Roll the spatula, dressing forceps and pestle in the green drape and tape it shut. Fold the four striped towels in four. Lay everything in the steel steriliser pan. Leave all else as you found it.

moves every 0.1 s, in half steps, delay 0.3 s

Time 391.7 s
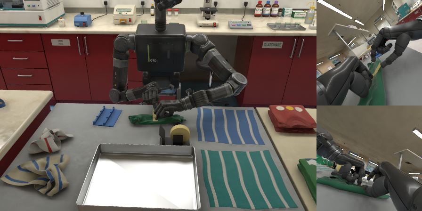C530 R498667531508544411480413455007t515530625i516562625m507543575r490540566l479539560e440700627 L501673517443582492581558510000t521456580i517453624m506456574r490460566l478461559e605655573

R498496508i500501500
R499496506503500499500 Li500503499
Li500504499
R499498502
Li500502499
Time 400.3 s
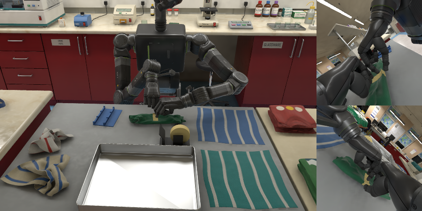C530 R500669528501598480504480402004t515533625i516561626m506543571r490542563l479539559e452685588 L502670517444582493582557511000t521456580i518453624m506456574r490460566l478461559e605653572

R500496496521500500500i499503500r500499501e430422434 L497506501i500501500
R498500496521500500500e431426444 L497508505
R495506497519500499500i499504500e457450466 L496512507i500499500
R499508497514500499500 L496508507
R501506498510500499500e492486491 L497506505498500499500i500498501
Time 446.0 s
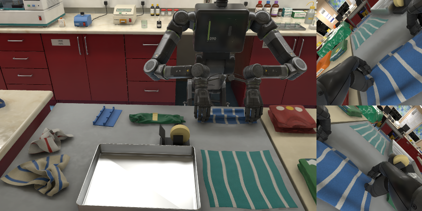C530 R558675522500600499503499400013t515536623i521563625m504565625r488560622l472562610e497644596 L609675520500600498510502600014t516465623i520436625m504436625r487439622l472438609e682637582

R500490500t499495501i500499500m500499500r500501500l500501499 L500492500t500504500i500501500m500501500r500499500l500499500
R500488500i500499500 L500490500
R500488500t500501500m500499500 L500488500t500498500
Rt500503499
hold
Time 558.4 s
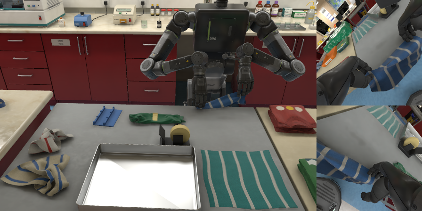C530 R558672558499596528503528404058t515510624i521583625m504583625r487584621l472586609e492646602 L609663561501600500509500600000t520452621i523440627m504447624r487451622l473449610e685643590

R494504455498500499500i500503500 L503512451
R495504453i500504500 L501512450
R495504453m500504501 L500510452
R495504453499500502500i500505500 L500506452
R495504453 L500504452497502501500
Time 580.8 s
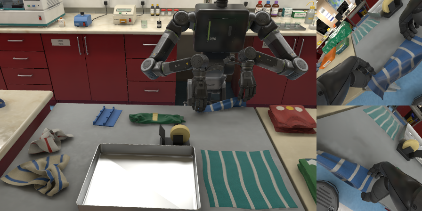C530 R557672548500596527502527404057t515510624i521581625m504582625r487584621l472586609e493644598 L609666551501600500510500600000t515448620i529448624m503442625r488449622l472447609e687640587

R495508453 L498504451
R495508453i500508500 L498504451497500501500
R494510455501500503500i500509500 L499504449
R495510453 L499504449497500501500
R495510453i500509500 L501502450
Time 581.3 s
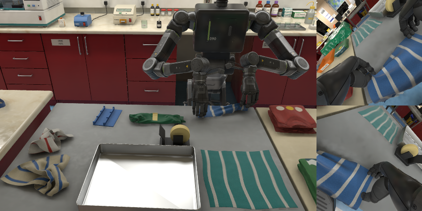C530 R556672536500596527502527404059t515510624i521582626m504585625r487584621l472586609e496642594 L609668539500600499510501600000t515448620i529448624m503442625r488449622l472447609e686638585

R494510455m500501500 L498502451
R494510455 L498502451
R494512455502500501500i499509499 L498502451497500501500
R495512453 L498502451
R496512454 L497502450
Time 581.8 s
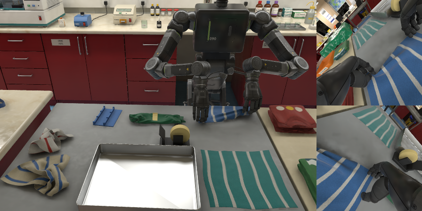C530 R556672524499597526503526403059t515510624i521583626m504585625r487584621l472586609e499639589 L609669526500600498510501600000t515448620i529448624m503442625r488449622l472447609e684636582

R495510453m500501501 L498502448497500501500e485488482
R494512455i500509500 L499502449
R494512455 L500502452497500501500
R494512455502500501500i501509500 L497500452
R494512455 L498502451496500500500
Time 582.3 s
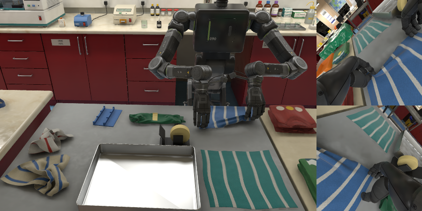C530 R555672512499597526503526403059t515510624i520584625m504583625r487584621l472586609e504636583 L609670514500600497510503599000t515448620i529448624m503442625r488449622l472447609e680635579

R494512455 L498502451
R495512456 L498502451
R494514458502502501500 L498500451497500501500
R494514458 L497500452
R494514462 L499500458
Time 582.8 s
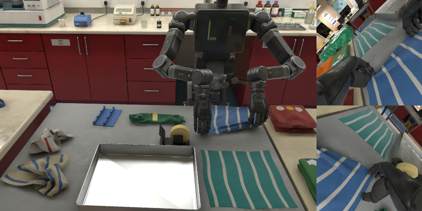C530 R554672501499597525503525403059t515510624i521584625m504583626r487584621l472586609e510632578 L609670502500600495510505599000t515448620i529448624m503442625r488449622l472447609e676633575

R495514469m500503500 L499500465497498501500
R496514479 L499500474
R496514486 L498498483498500499500
L498498492
L499498497
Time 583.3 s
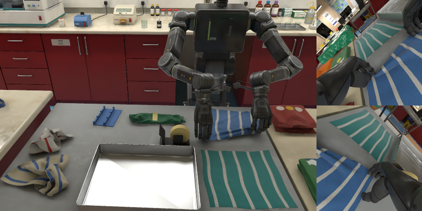C530 R554672491499597524503524403059t515510624i521584625m504584625r487584621l472586609e517627573 L608671491499600494509506599000t515448620i529448624m503442625r488449622l472447609e670631572

hold
Ri500508501
hold
R495514504 Lt504481490i491513494l500499500
L500500500t502495498i492507497m501506498r500498500l500497500
Ri500509499m501500500 L500502500t501513504i494497500m501500500r500492500l499493500
L500502500503500499500t502516505i498497500m501502499r500495500l500496500
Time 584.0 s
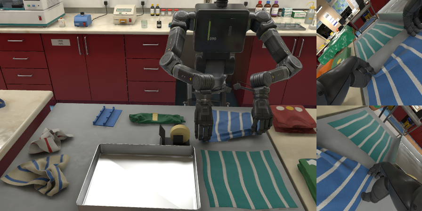C530 R554672489499597524503524403060t515510624i521583626m504585625r487584621l472586609e519626572 L608671489499600493510507599000t515448620i529448624m503442625r488449622l472447609e669630571

Lt504521505i498493500m501499499r500493500l501493500
L500500500t503515503i498495500m501499499r500497500l501497500
Rm499500500 L500500500502498501500t501508500i499495500m500496500r500495500l500494500
Rm499499500 L500502500i500496500m500495500r500495500l500495500
L500496500503500499500t499501499
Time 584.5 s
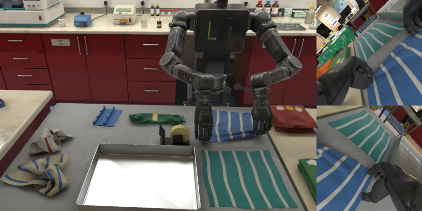C530 R554672489500597524503524403059t515510624i521584625m505585625r487584621l472586609e519626572 L608671489500600495510505599006t515463624i522442625m504441625r488442622l472441609e669630571

L500492500t499499500i500499500m500499500r500499500l500499500
L499484502500502500500t499501500i500499500m500499500r500499500l500499500
L498478503t500501500r500499500l500499500e510488494
L500474504500504500500r500498500l500498500
L502474504r500499500l500499500
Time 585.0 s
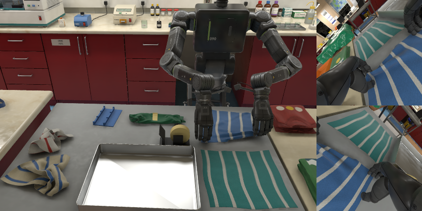C530 R554672489500597524503524403059t515510624i521584625m504584625r487584621l472586609e519626572 L609671489500600496509504599020t515471624i521436625m504436625r488436622l472434609e668630570

L502480508500504500500
L504486509500504500500r500501500l500501500
Ri501509500 L508494514500506500500t500497500i500501500m500501500r500505500l500505500
L513498521498506499500t501493498i500503499m500502499r500506500l500506500
L516502525497506501500t500499500i500501500m500501500r500503500l500503500
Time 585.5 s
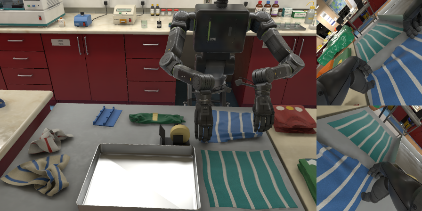C530 R554672489500597524503524403059t515510624i521584625m504584625r487584621l472586609e519626572 L609666490499600496512504599022t515472624i521435625m504435625r488434622l472432609e671628569

L516504525497506501500t500495499i500503500m500502500r500499500l500498500
L512506519t499502501i500500501
L506510513t500497500i500501500l500499500
L502516508500502500500t501493498i500504499m500502499
L501520505497502501500t500501500i500501500m500500501
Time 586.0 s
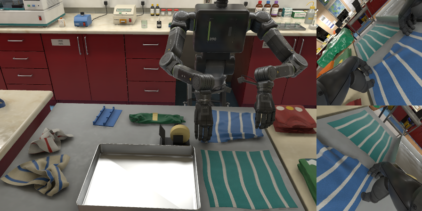C530 R554672489500597524503524403059t515510624i521584625m504584625r487584621l472586609e519626572 L612666495499600494517506598014t515467623i521438625m504437625r488438622l472436609e678629573

L502524504
Ri500508499 L501524503t499505502m500500501r500501500
L499520502
L499514502
Ri500508500 L499508502
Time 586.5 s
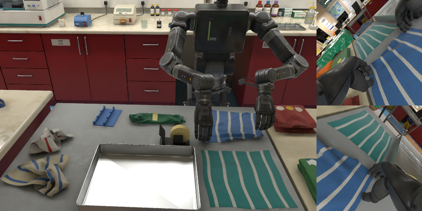C530 R554672489500597524503524403059t515510624i521584625m504584625r488584621l472586609e519626572 L613670497499600493518507598013t515466623i521439625m504438626r488437622l472436609e679631575

L499504502
hold
hold
Ri500507501
hold
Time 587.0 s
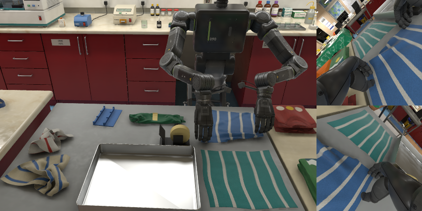C530 R554673489499597524503524403059t515510624i521584625m504584625r487584621l472586609e519626572 L613674497499600493518507598015t515468625i521439625m504438626r488438622l472436609e679633576

L500500500
L500502500
L500504500
L497504501
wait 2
L500504500
Lt501503500i500497500m500497500r500497500l501498500
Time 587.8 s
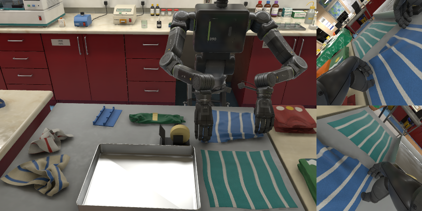C530 R554672489499597524503524403059t515510624i521584626m504584625r487584621l472586609e519626572 L613674497498600493518507598014t514468625i521439625m504438626r488438622l472436609e678633576

L499504497t501504499i500496500r500496500l501497500
L498504492i500498500r500498500l500498500
L496502491t501508500i500495500m500495500r500495500l500495500
L497502489500498500500i500497500m500496500r500497500l500497500
L498502492t501511500i500493500m500492499r500492500l500493500
Ri500507499 L498502492t501508501i500497500m500496500r500496500l500496500
L496502491501500498500t501512500i500492500m500493500r500492500l500492500
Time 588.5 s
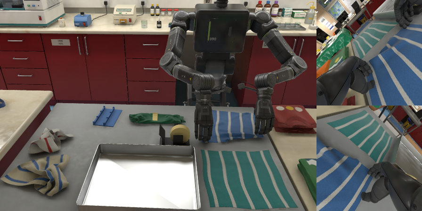C530 R554672489500597524503524403059t515510624i521584626m504584625r487584621l472586609e519626572 L613675496499600493518507598022t515472624i521435625m504435626r488434622l472432609e678633575

L496502491i500496500m500496500r500496500l500496500
Ri500506500 L498504492t501513500i500492500m500492500r500493500l500492500
L498502492500500500500t501508500i500497500m500497500r500497500l500497500
L498502492t501512500i500492500m500493500r500493500l500493500
L498504492t500507500i500496500m500497500r500496500l500497500
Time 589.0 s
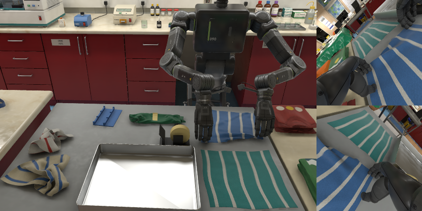C530 R554673489499597524503524403059t515510624i521584625m504584625r487584621l472586609e519626572 L613674493499600494518506598044t515484624i521426625m504426625r488424622l472423610e675632574

Ri500506501 L498504492t500511500i500492500m500492500r500492500l500493499
L497504494t500507500i500496500m500495500r500496500
L497504494500500500500t500510500i500492500m500491500r500492500l500492498
L498502492t501506500i500495500m500495500r500495500l500497499
L498502492500500500500t501509499i500492500m500492500r500492500l500494498
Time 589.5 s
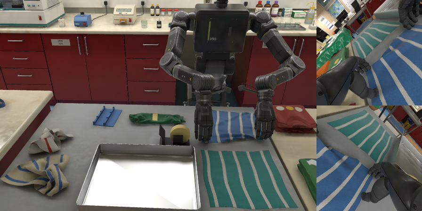C530 R554673489499597524503524403059t515510624i521584625m504584625r488584621l472586609e519626572 L612674491499600494518506598064t516496624i521417625m504417625r487416622l472414609e674631573

L498502492t501505499i500495500m500495500
Ri501506500 L498502492500500500500t500507499i500493500m500493500r500493500l500493497
L498500492t500504500m500496500l500497499
L498500492t500506499i500496500m500493500r500493499l500495497
L499502490t500502500i500497500m500496500r500496499l500498499
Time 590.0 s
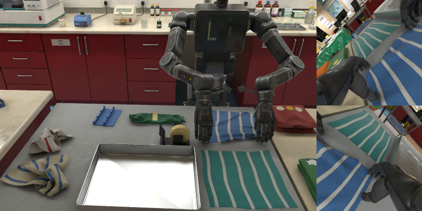C530 R554672489500597524503524403059t515510624i521583626m504584625r487584621l472586609e519626572 L612675488499600495518505598088t516508623i521406626m504405625r487405622l472404607e672631572

Ri500507500 L499502490t500504498i500493499m500493500r500493500l500495497
L498502492500500500500r500495500
hold
Lt499498501
Lt500497501
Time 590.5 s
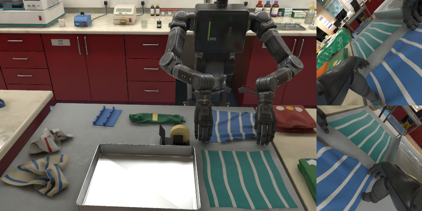C530 R554672489500597524502524403059t515510624i521583626m504584625r487584621l472586609e519626572 L611675486499600495518505598096t516516622i521398625m504397626r487396621l472398604e670630571

L500502500t500496502
Lt500495502
Lt500495502
Lt500494502
Lt500493503
hold
Lt500493503
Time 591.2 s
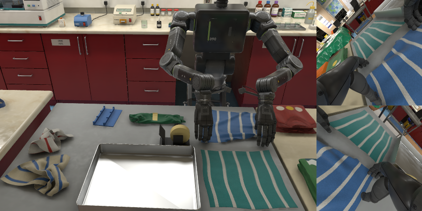C530 R554672489500597524503524403059t515510624i521584626m504584625r487584621l472586609e519626572 L611675486499600496518504598096t515516621i521394624m504394626r487393621l472396602e669630570

hold
Ri500506499 Lt500494502
Lt500494502
R497512505 L500498500t501493502
R497506505502500501500 L499488502
R496498507 L501474503498502499500t501496501i500502501m500502500r500502500l500501501
R498490508499500502500i500505501 L500460504
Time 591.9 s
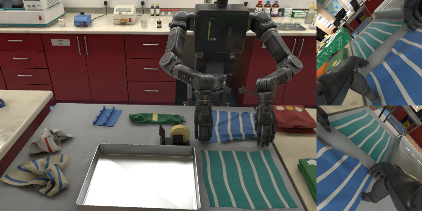C530 R554673489499597524503524403059t515510624i521584625m504583625r487584621l472586609e519626572 L611675486499600496518504598096t515513623i521394624m504394626r487393621l472396602e669630570

R498480511497502501500 L499454506t500499500i500503501m500499500r500504500l500503502
R500474512493502500500i500499501e481496505 L499464509500502500500t500501500m500503500
R499476513493502500500t500501500i500496500m500499500e480498507 L501478510t500498500i500504500m500504500r500504500l500502501
R501484514493504500500i500496500 L500490512i500502500r500503500l500502501
R503492515494504499500i500496500m500499500r500499500l500499500 L499496513500502500500t500496500m500505500r500505500l500503501
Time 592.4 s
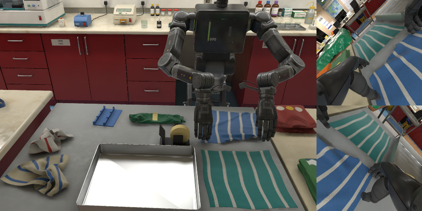C530 R553670490499597522502522403062t515510624i521590625m504584625r488584621l472586609e517627572 L611668486499600496519504598096t515507624i521398625m504395626r487397622l472398604e671628570

R503494518493504500500t500502500i500499500 L501496514l500501501
R505496524493504500500t501508500i500497500m500498500r500498500l500498500 L502496517503502499500t500496500i500502498m500505500r500505500l500504502
R506496529493506500500t501500500i500500499m501500500 L501496519503502499500t500499500i500499499m500499500r500502500l500502501
R507498532494506499500t500506500i500496500m500497500 L501498519t500489501i500498500m500503500r500502500l501503501
R509496533493506500500t500498500m500499500r500499500 L501498519500502500500t499498500i500497499m500502500r500503500l500499500
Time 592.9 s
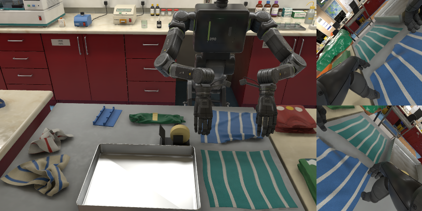C530 R554668493499599516499516401057t515511624i521585626m504583625r488583621l472585609e512628575 L611666489499600496521504598085t515503624i521405627m504402625r487403621l472401605e673627570

R510498536495506501500t500501500i500499500r500499500l500499500 L503498518t500497500i500505499m500505500r500505500l500503501
R510496536495506501500t500498500i500499500r500499500 L501496519500502500500t500499499i500508499m500505500r500505500l500506502
R511498534493504500500i500498500m500499500r500498500l500498500 L501496519i500509500m500505500r500505500l500508503
R511496534493504500500i500498500 L501498519t500497500i500504500m500505500r500504500
R509498533493504500500t500502500 L502500520t500495500i500504500m500505500r500505500l500505501
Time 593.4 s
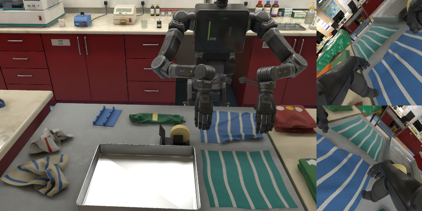C530 R556667501500600509493509401051t515515625i521581625m504581625r488581621l472583609e507634580 L612666493500600497522503597074t515497625i521409626m504408625r488409621l472407607e676628572

R507496532494506499500t500507499i500497500m500498500 L501500519502502501500i500503500m500505500r500504500
R506502529496506500500t500502500i500499500m500499500r500499500l500499500 L499502518503504499500t500496500i500504500m500505500r500505500l500504500
R506504526496506500500t500506500i500496500m500497500 L500508516t500496500i500504500m500505500r500504500l500503500
R506510522497506501500t500498500i500499500m500499500r500499500l500499500 L500514516500504500500t500496500i500504500m500505500r500505500l500504500
R503512518497504501500i500501500r500499500 L501516514t500496500i500504500m500505500
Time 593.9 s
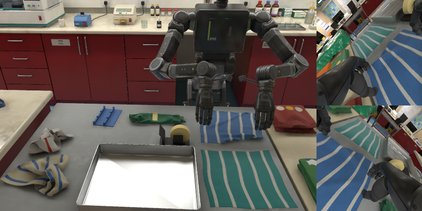C530 R558667508500600504489504401046t515518624i521578625m504579625r488580622l472582609e505637584 L612666497499600498523503597061t515491624i521415626m504415625r488416621l472415609e678629574

R503514515497504501500i500501500 L500512512500502500500t500496500i500504500m500504500r500503500l500502500
R500512512i500501500 L501510510t500493499i500504499m500502499
R500508507 L500508507t501484498i500508499m500504499
R500508504 L500508504t500499500i500502500m500501500
R501510503 L499510502t499504501i500498501m500499501
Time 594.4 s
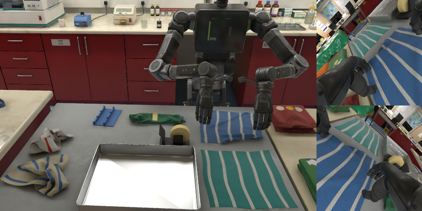C530 R559670512500600501485501401046t515516624i521577625m504578625r488578622l472581609e505640587 L612669500500600498525502597049t515485624i521422626m504422625r488422621l472419610e679631575

R501510503e498500499 L499510502
R499510502e498498499 L499510502m500499500
R499508502 L499510502
R499508502 L499510502t500501500
R501510503 L501510503
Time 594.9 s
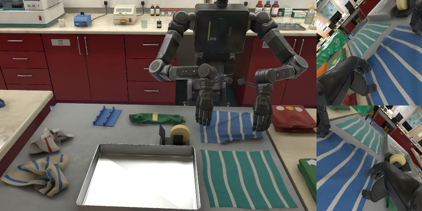C530 R559673513499600501485501401046t515516624i521578625m504578625r488578622l472581609e504642588 L612672501500600498525502597045t515483625i521423626m504423626r488422621l472420610e679632576

R501508503 L501506503
hold
hold
L500500500i500500499
R501504503500502500500 L500502500503502499500
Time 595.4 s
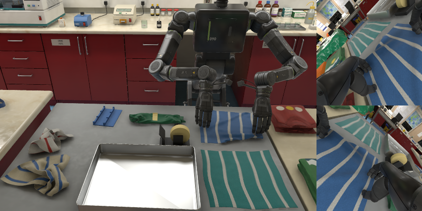C530 R559675513500600501485501401046t515516624i521577625m504578625r488578622l472581609e504642588 L612675501500600498525502597046t515484625i521423626m504423625r488422621l472420610e679633577

R501504503497502501500 Li501500499
L499504502
R499506502 Li500500501
R499506502 Li500500501
Rt501500501 L502506501
Rm500500501
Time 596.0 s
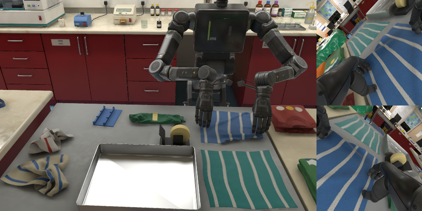C530 R559675513499600499484499401046t514516624i521578625m504578625r488578622l472581609e504642588 L612675501500600499526501597046t515484625i521423625m504423625r488422621l472420610e679633576

R499504502 Lt501500500
hold
Rt501499500
L501506503m500499501
Li499499500
hold
Rm500501500
Lt501499500i500499500
hold
Rm500501500
R500498500
R499498502503500499500 Lm500498501
R498498499504500498500
R498498492t501500500
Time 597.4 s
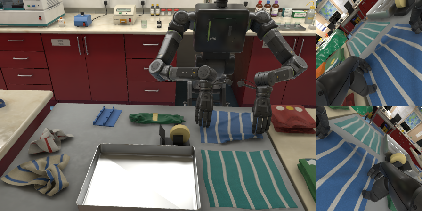C530 R559675513499600499484499401046t515516624i521578625m504577625r488578622l472581609e504642588 L612675501500600499526501596046t515484624i521423625m504423625r488422621l472420610e679633577

R497500489t500501500 Li501499500
R500502493
R498504499t499500500
Li500499500
Lt500499499m499498500
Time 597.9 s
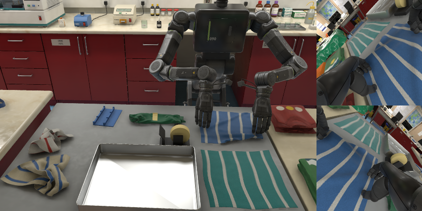C530 R559675511500600501484501401046t516516625i521578625m504577625r488578622l472581609e505642588 L612675501500600499526501596046t515484624i521423625m504423625r488422621l472420610e679633577

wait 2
Lt500501500m500498501
Rm499502500 Lt500501501
R499504502m499502501
hold
R499506502m500502501
hold
Rm500503501 Li500500501
Lt500501500
hold
Lt500501500
Rt500500499 Li500500499
Rm500504501 Lm501499501
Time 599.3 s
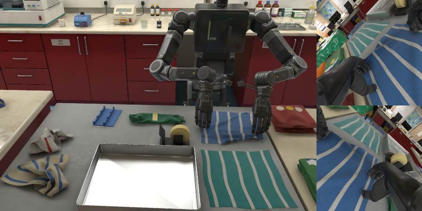C530 R559675511500600501484501401046t515516625i521577625m504577625r488578622l472581609e505642588 L612675501500600498526502596046t515484624i521423626m504422625r488422621l472420610e679633577

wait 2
Rt500500501m501504502 Lm500499501
R499508502500500500500
Rm500501500r500496500l500496500 Lt500499500m500501500r500504500l500504500
Rt501512499i500494500m500497500r500494500l500494500 Lt500489499i500505500m500503500r500505500l500506500
R498506503t502523495i500488498m500494499 Lt501479496i500510499m500506499
Rt502529492i500485497m500492498r500496500l500496500 Lt502474493i500513498m500508498r500503500l500503500
Rt502525492i499485496m500491498r500495500l500495500 Lt502478493i500514497m500509498r500505500l501505500
R500504504t500509498i500492499m500494500r500494500l500494500 Lt501492498i500508499m500506500r500506500l501506500
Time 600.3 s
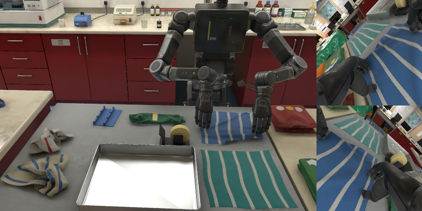C530 R559675511500600500484500401045t515517624i521576625m504577625r488575622l472577609e505642588 L612675501500600498526502597043t515482624i521424625m504423625r488425621l472423610e679633577

Rt499496503i500498501r500494500l501494500 Lt499503503i500502501r500507500l500506500
R501504503t499491505i500500502m500499502r500494500l501494500 L501504503t499508504m500501501r500506500l500506500
R501506503t499491504r500495500l500495500 Lt499508503i500498501m500501501r500505500l500505500
Rt499493502i500502501m500499501r500495500l500495500 Lt499506502i500498501r500504500l500504500
Rt500495501m500500501r500498500l500498500 Lt499505502i500497501r500501500l500501500
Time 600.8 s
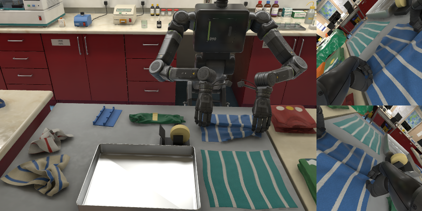C530 R559675511500600500484500401003t517544619i521560623m504565623r488567622l472569609e505642588 L612675501500600499526501596005t517457619i521439623m504434623r488433622l473431610e679633577

Rt500493501i500506501m500502501r500503500l500503500 Lt499507502i500495501m500498501r500497500l500497500
Rt500490502i501509502m500505502r500508500l500508500 Lt499511502i500493501m500495501r500493500l500493500
R500506504t499490502i501509502m500506502r500508500l500509500 Lt499512502i500493501r500492500l500492500
Rt499490502i501508502m500506502 Lt500513502i500493501m500494501r500495500
Rt499492501i500507501m500505501 Lt500512502i500493502m499495502
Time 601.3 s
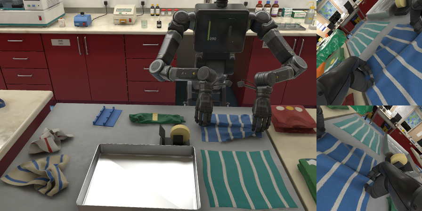C530 R559675511500600500484500401013t516534622i520561624m504564624r488562622l472564609e505642588 L612675501500600499526501596012t516464622i521438624m504436624r488437622l472435610e678633577

Rt500493501i500506501m499504501r500501500 Lt500511502i500493502m499495502
R499508502i500506501m499504501 Li501493502
R499506502t501502500i500499500m500501500r500495500l500495500 Lt500497500i501500500m500499500r500504500l500505500
Rt501512498i500494499m500497499r500494500l500493500 L502508501t501487498i500506499m500503500r500506500l500506500
Rt502520495i500489497m500494498 Lt501479495i500510498m500505499
